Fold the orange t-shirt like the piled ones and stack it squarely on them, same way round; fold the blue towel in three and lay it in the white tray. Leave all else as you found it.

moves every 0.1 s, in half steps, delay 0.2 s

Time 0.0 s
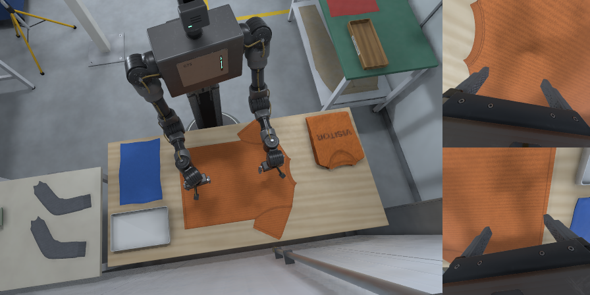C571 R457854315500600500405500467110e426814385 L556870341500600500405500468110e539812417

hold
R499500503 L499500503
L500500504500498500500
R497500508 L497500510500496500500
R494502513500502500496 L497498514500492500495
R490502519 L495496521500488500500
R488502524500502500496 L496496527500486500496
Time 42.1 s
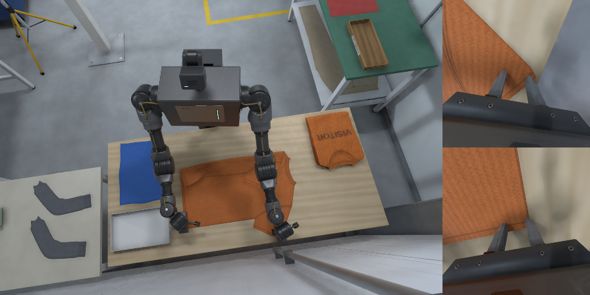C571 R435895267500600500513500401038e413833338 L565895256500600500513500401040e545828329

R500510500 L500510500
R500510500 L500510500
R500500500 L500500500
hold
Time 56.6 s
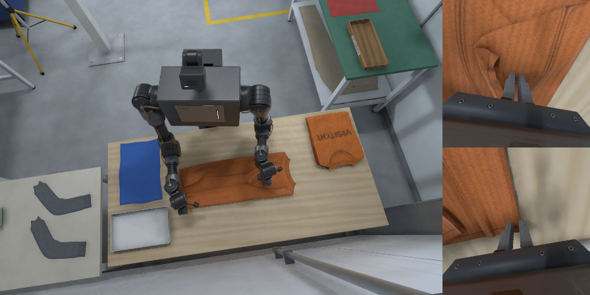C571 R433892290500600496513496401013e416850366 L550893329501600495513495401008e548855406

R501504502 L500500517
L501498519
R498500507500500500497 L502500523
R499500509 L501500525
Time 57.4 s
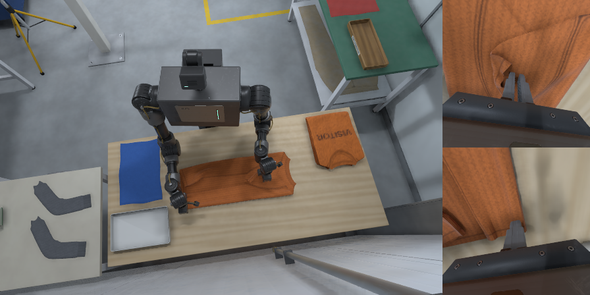C571 R433893292500600496513496401006e415851368 L550893337501600495513495401008e548854414

R495504521 L503500529
R495504521 L503500529
R496502523 L503500529
R496502523 L503500531
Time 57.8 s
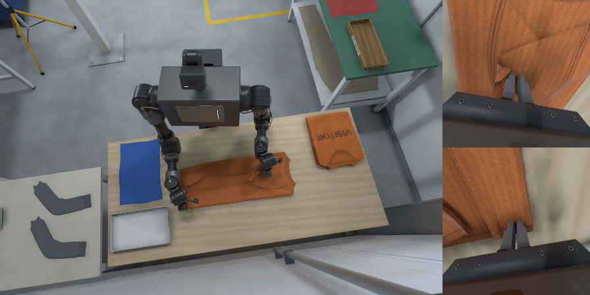C571 R432894296500600496513496401006e415852372 L551893343501600495513495401008e548853420

R495500521 L503500529
R495502521 L503500529
R495500521 L503502529
R495500521 L503500529
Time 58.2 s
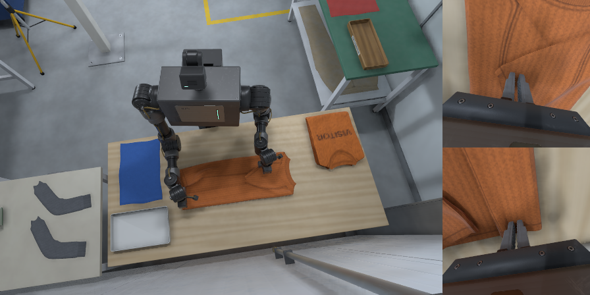C571 R431894301500600496513496401006e415853377 L551893349501600495513495401008e547851426

R495500521 L503500529
R495502521499500498500 L503500529502500499500
R495500521 L503500529
R497500520 L502500527
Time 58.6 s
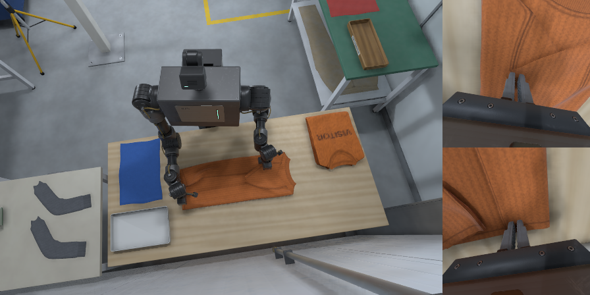C571 R430894305500600496513496401006e415854381 L552893354501600495513495401008e545849432

R498500518498500501500 L503500525
R498502516 L502502521503500501497
R497502514 L500500517
R497500510 L501500513
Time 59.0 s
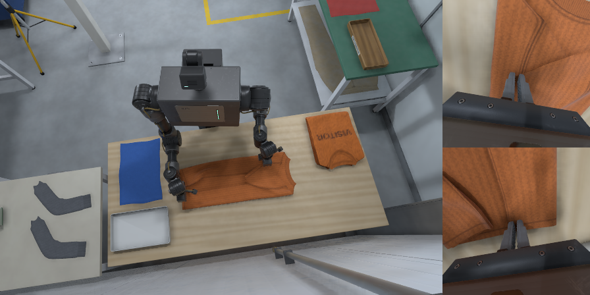C571 R430894309501600495513495401006e415855385 L552893359501600496513496401008e544848436

R498500507 L501500508500500500504
R498500505 L502500506
hold
hold
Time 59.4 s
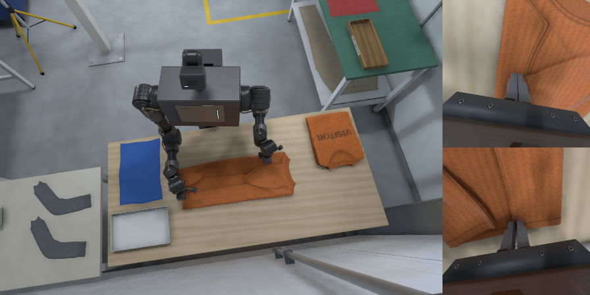C571 R430894310501600495513495401006e415855387 L553893361500600496513496401007e543847438

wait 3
R500496500498500501500 L499496496
R501494497 L499492492497502499500
R501490497496502500500 L498484484493502498500
R502484495495504498503 L497476475491504499503
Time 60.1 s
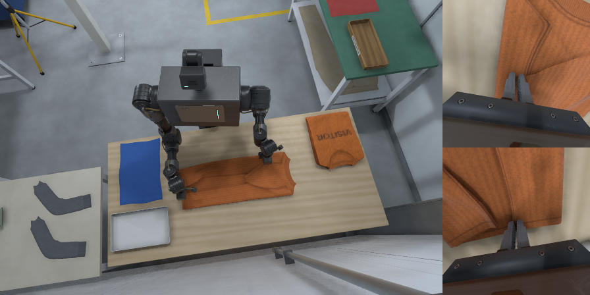C571 R429894310500600494513494401006e414855387 L553893361501600496513496401007e544847437

R504478494493506498500 L495470465489506498500
R506474489492508497505 L492466458486508497506
R508474486490512497500 L488468447488512496500e526510467
R509474486490514497504 L482470436490514497504e528516451
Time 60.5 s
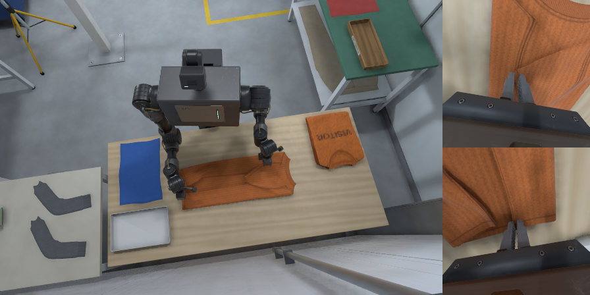C571 R430890309501599490509490401011e415855387 L552887354502599488509488401013e546848435

R513476482490518497500 L475474428490520497500e526518439
R516480479492520495504 L469476424492524495504e520518435
R519482476492524495500 L462480423493528492500e515518428
R521484477493526492504 L459482421493530492504e510518421
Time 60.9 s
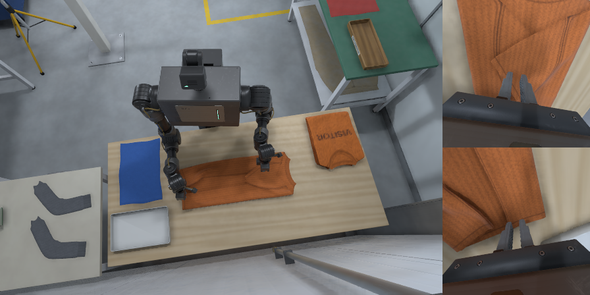C571 R433885305502599483497483401019e414855386 L547882341503598481496481402021e552851424

R522484474493528492500 L457484420493530494500
R523486476495528493505 L457486422496530495504
R522488474495530493500 L457490422498530494500
R522490474495528493503 L457494422498528494503
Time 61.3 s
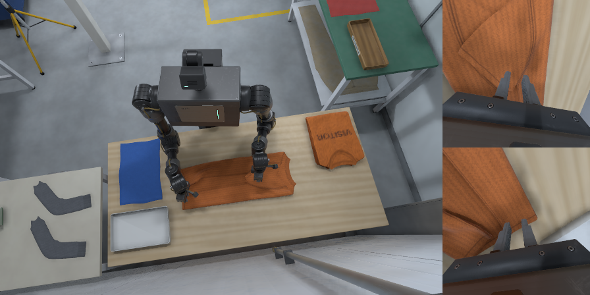C571 R437882301503598478478479405028e412855382 L539879325504597477475479406029e553854408

R522492474497528493500 L457498422499526496500
R522492474497526493504 L458498424500526496503
R520494475499524492500 L458498424500526496500
R522492474497524493503 L457498422502526495503
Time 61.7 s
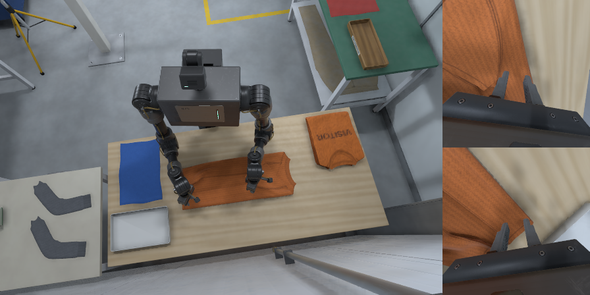C571 R441881295503597475459479411035e411853376 L531878310503597476457480412035e548856392

R522492474499526492500 L457500422503524497500
R522494472497526493503 L458500424503524497503
R522494472499524492500 L459500426503524497500
R520494473500522494500 L459498428505522496500
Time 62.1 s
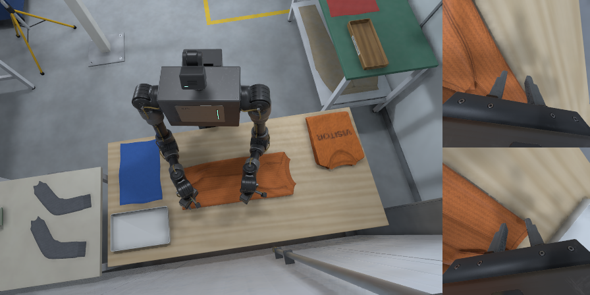C571 R445879290503596474443480420041e412852371 L522878295502598478442483420041e541854376

R517496476500520494500 L463498437505520496500
R516498479499518496504 L468498446505516496504
R513500484499514496500 L475498456503512497500
R510498488499512496500 L480498465501510497500
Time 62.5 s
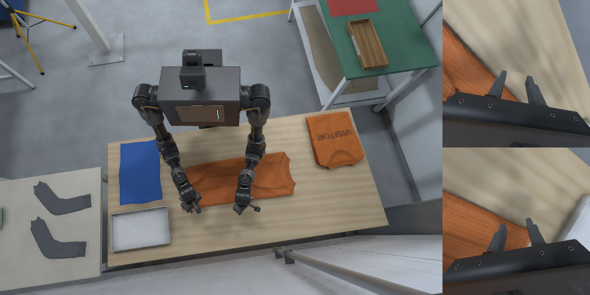C571 R449879285503596473432482429045e413850366 L515878282502598481431488428045e534851362

R506498493 L487500477502508499500
R505498496499504498500 L493500488
R501500497 L497498493
L499500498
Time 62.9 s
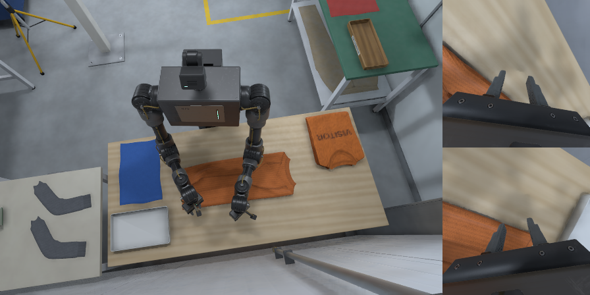C571 R451878283503596472428483433045e413849364 L512878277502598483427490432045e531848357

hold
hold
B499500497
B496500487
B492500472
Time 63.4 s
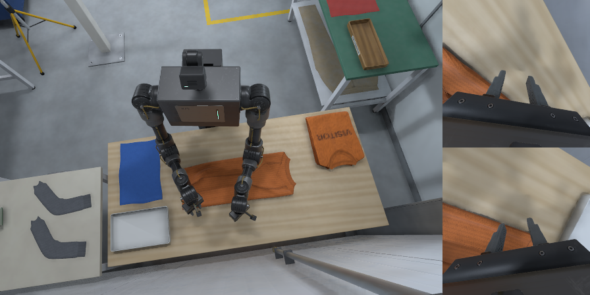C571 R451878283503596472427483433045e413849364 L512878276502598483427489432045e531848357

L496498501 B488500458
R495498504 B485501448
L496498501 B482501438
B480501432
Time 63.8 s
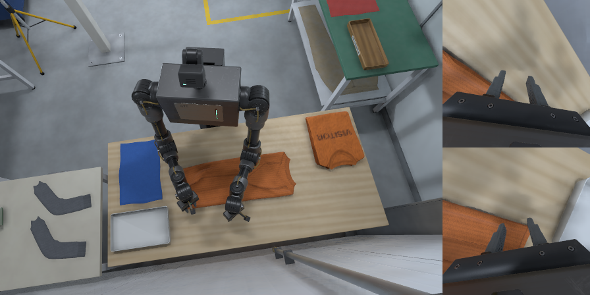C571 R438879289501596472421483441045e408849376 L499878277500598483421489439045e524848355

L498498501500502500500 B479501428
B479501428
B480501430
R500500500 B482501435
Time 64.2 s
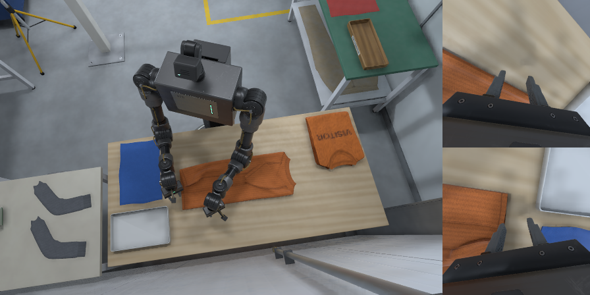C571 R413878308495596472411483458045e402849399 L470878282497598483410490458045e511848353

L502502499 B484501443
B487501454
B490501467
R501500497 L504500499 B495500481
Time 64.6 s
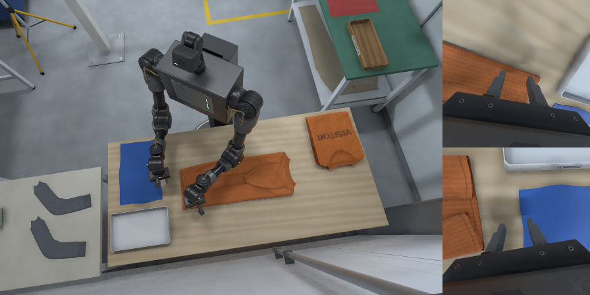C571 R395878327490596474404483476045e401849418 L446878292494598484404490475045e500848354

R503500497 B498500491
L503502497500498500500 B498500489
L501502497 B495500476
L499498503 B491501461
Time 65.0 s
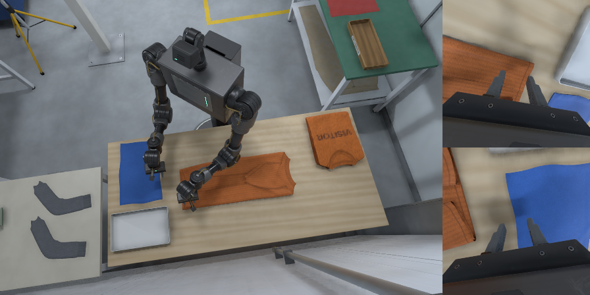C571 R391878333489596474403483480045e401849422 L440878296493598484403490480045e498848354

R498498505 B488501450
R498498505 L497496503 B486501442
R499500503 L498500501 B485501435
B484501428
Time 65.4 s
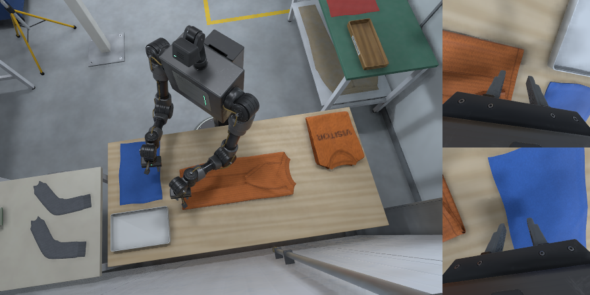C571 R381878348486596476402483493045e402849437 L425878305491598485401490492045e489848356

L499500503500502500500 B483502425
R499498503500502500500 L499498503 B482502425
R501498502 B483501428
R502498499500500500500 B485501435
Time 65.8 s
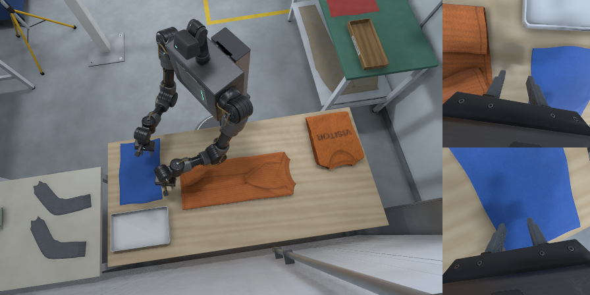C571 R368879377481596480402483515045e409849459 L401878324488598488402490514045e475848361

B486501439
B488501447
L502500499 B491501459
R502500499 B494501472
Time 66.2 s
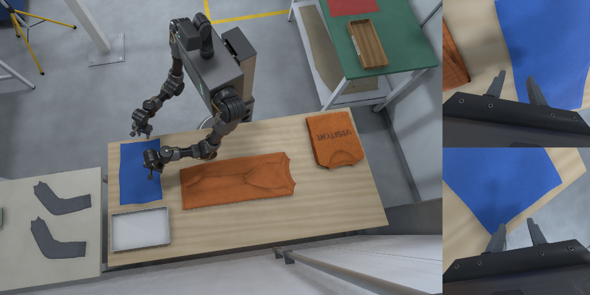C571 R363878403477596484407484533045e418849475 L385878346486598490406490533045e465848367

R500500496 B497501485
L502500495500498500500 B494501495
B482501499
R503500501 B469501501
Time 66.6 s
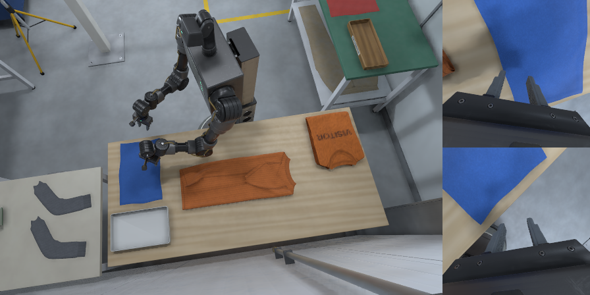C571 R362878413476596485410484540045e421849480 L381878354485598491409490539045e463848369

B462500505
B466500506
B479500505
B494500508
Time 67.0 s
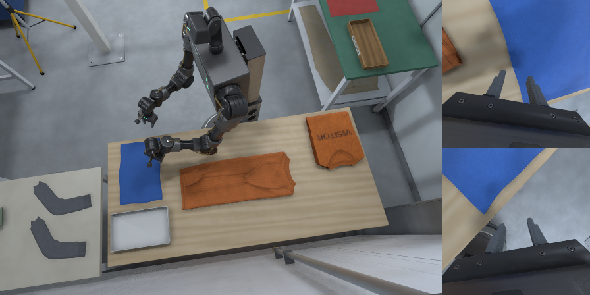C571 R375878419476596486410483540045e435849486 L393878360485598491409490539045e476848375

B500500516
B501500527
R504496500 L504498500 B500500541
R510494498 L508496499 B500500553
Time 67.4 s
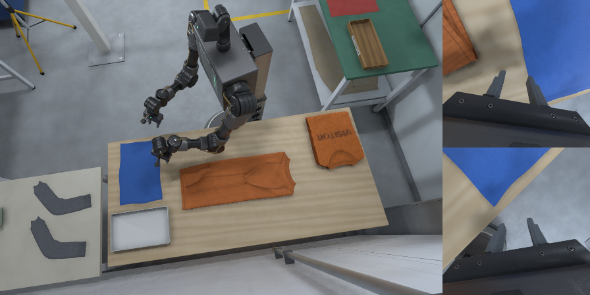C571 R378879415477596485408484537045e434849482 L399879356486598490407490536045e481848374

B500500564
R499502496 L499502496 B500500570
L499502498 B500500573
R500498500500498500500 B500500573
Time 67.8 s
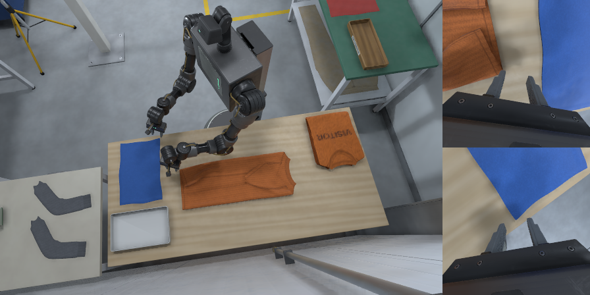C571 R388878394479596481404483521045e431849469 L418878340487598488402490520045e497848370

B500500568
B499500561
B499500550
B500500539
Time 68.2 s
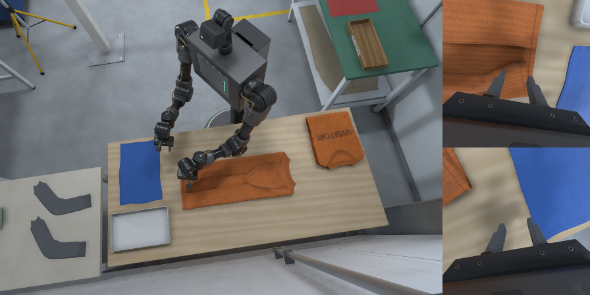C571 R404878370484596477401483499045e430849453 L445878323490598486401490499045e514848370

R499500503 L499498503 B500500524
L496500501
R497500503500502500500
L496498501
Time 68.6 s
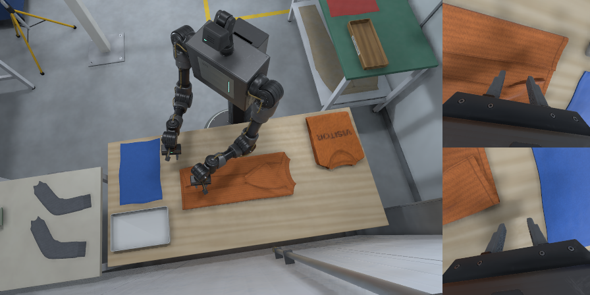C571 R413878360486596476402483489045e430849447 L458878318491598485401490489045e521848371

hold
hold
hold
B501500506
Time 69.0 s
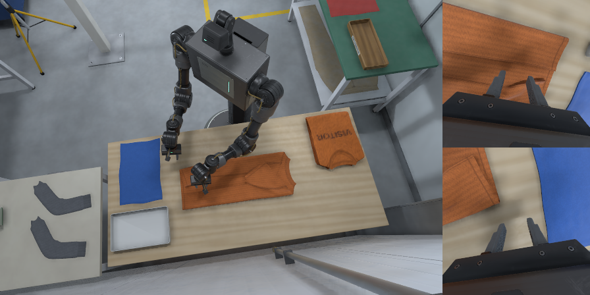C571 R412878361486596476402483490045e430849447 L457878318492598485401490489045e521848371

B504500521
B507500539
R502500495 L503502497 B509500551
B510500552
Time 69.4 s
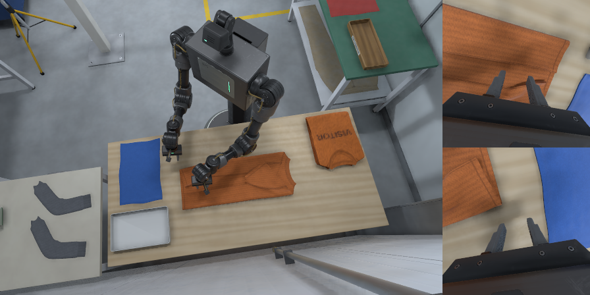C571 R415878356487596475402484486045e430849442 L462878316492598484402490485045e525848371

R502500499 B508500542
B504500525
B505500509
R498498505 L497498503 B517500501
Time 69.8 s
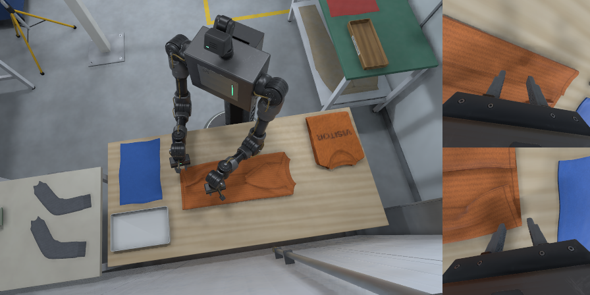C571 R428879341491596474405483473045e430849429 L480878307494598484405490471045e534848371

B533500499
B544500498
B547500498
B542500499
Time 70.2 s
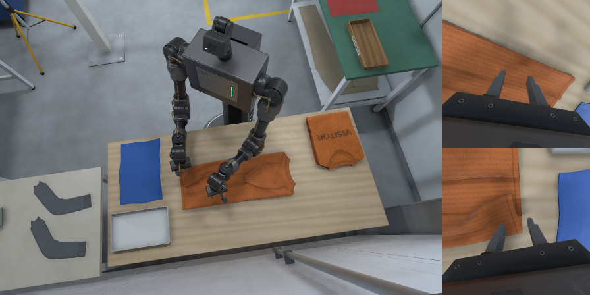C571 R425878333491596473405483472045e425849419 L477877300494598483405489471045e528848361

B529500499
hold
hold
hold
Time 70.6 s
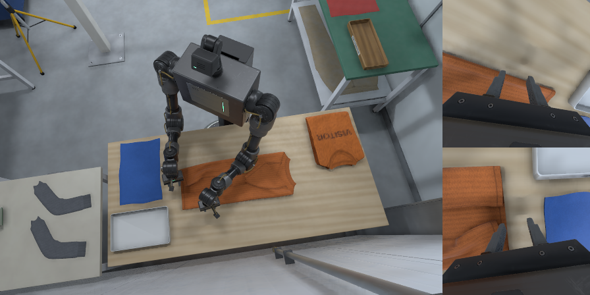C571 R417879318491596474405484472045e419849408 L469879285495599484405490471045e522848349

L501498502
hold
hold
hold
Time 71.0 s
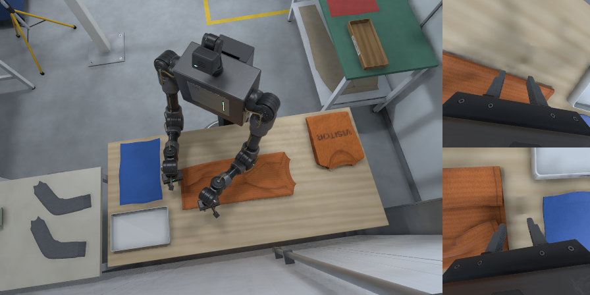C571 R417878319491596474405483473045e419849408 L469878286494598483405490471045e522848350

hold
hold
hold
hold
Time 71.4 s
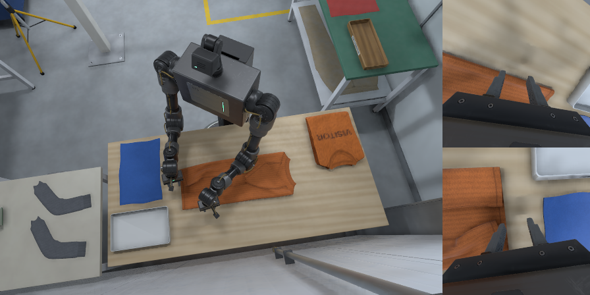C571 R418878319491596474405483472045e419849408 L469878286495598483405490471045e522848350

hold
R501500502e499490503 L501500502e501492504
R500502500e498480507 L500502500e502482506
R500502500e497472510 L500502500e504472509
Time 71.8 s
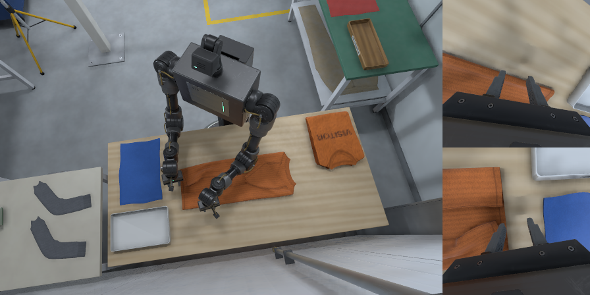C571 R417878319491596474405483472045e419849408 L469878286495598483405490471045e522848350

Re497468510 Le502468510
Re497466510 Le502466510
Re498466507 L500498500e502466510
R500498500e498470507 Le501470508
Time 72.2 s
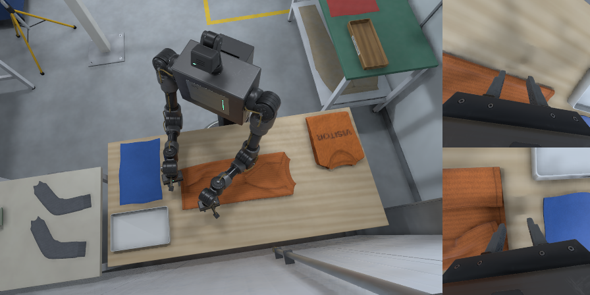C571 R417879319491596474405483472045e418842409 L469878286495598483405490471045e523842352

Re500476504 Le502478506
hold
hold
hold
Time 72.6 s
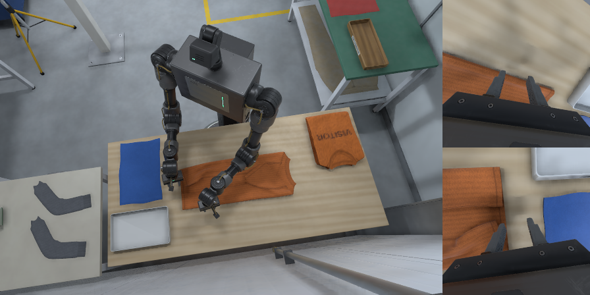C571 R417878319491596474405483472045e418838410 L469878286495598483405490471045e523837353

L500498500
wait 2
R501500502 L498500501
R502500506 L496500501499502498500
R504500511501502497500 L491502504501504497500
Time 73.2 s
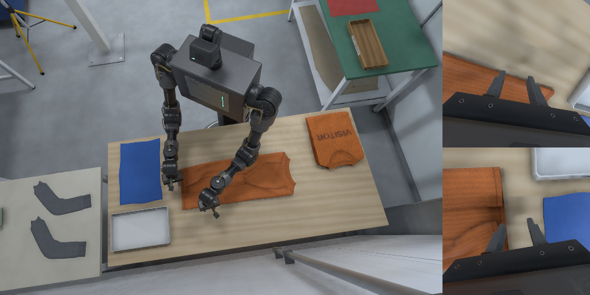C571 R417878319491596474405483472045e418838410 L469878286495598483405490471045e523837353

R506500517501504497500 L487502505502506495503
R509502522502506495500 L479504508502506495500
R510504526502508495503 L476504509502508495500
R511504530504508494500 L471508509504510494500
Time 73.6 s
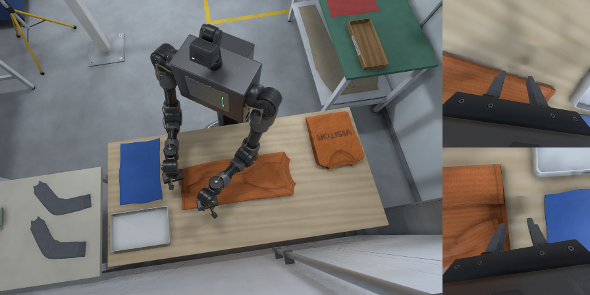C571 R419879322492596475404485474045e419839413 L467879287497599484404493474047e522836351

R512506532505508496500 L469508510506510493500
R514508531507506495500 L468510510504508494500
R514510531507506495500 L467508508504508494500
R516510530507506495500 L465510509505506496500
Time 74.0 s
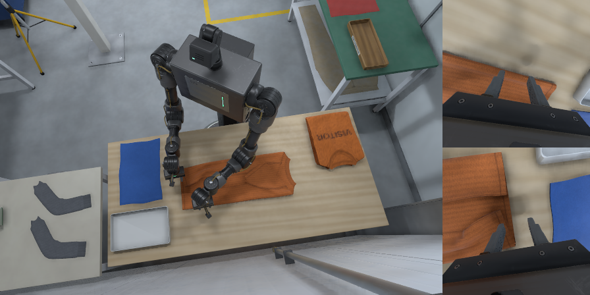C571 R421880328494597478403489479048e421840417 L461880289500599487402498480048e517834349

R515510528507506495500 L464510507504504499503
R514510527507504495503 L465512509504504500500
R516510526507504495500 L464510507504504500500
R516512524509504496500 L464512507504502500500
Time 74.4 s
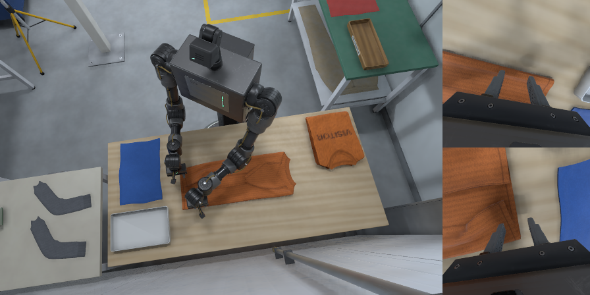C571 R424882334497598483402494482048e423841420 L454883290502600490401500483051e511832348

R518514523509504496500 L462514508507502502500
R518516523512502498500 L462514508507502502500
R518518523512502498500 L462514508507502502500
R516518520512502498500 L466512507504502500500
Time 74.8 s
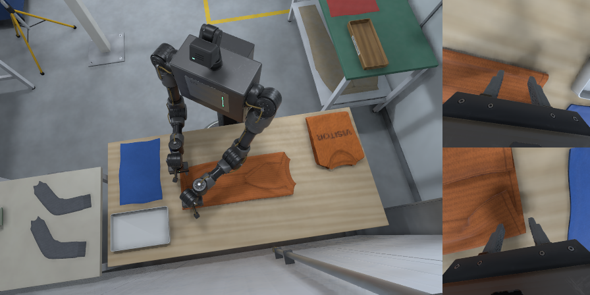C571 R427884339499599489401497484051e425842421 L447886292501600495401500485051e504828347

R515518518512502498500 L467512504505502502500
R512514515510502498500 L474510504
R509512512508502499500 L478508504504500500500
R507508508506500500500 L484506504
